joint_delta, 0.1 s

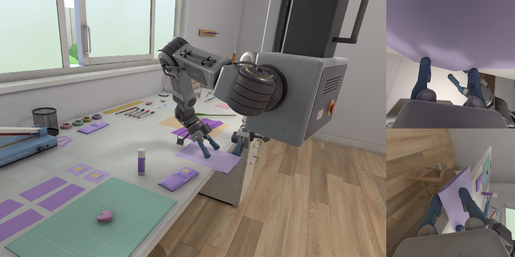R joints 100 11 6 130 -45 2 -35, 173 -25 8, -20 83 -52, -12 51 85, 31. L joints 105 0 37 92 17 -57 27, 250 29 15, -70 -16 -69, 22 -97 0, 72. Torso joints 456. Base. Camera -219 739 421, 58 -73 -36, -76 -65 9

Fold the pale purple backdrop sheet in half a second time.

R502501498501500498499469 L498499499500500504500499 B500500500
